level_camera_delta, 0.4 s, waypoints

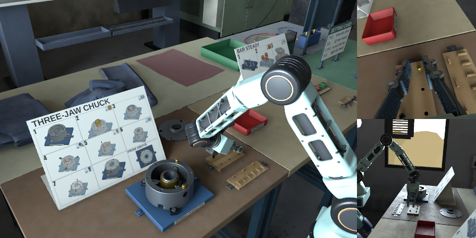R 239 739 939, 59 59 55, 68 -1 -73, 26. Camera 805, 1 55 83, 100 -3 0

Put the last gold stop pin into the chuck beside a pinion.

R508517507500500500500
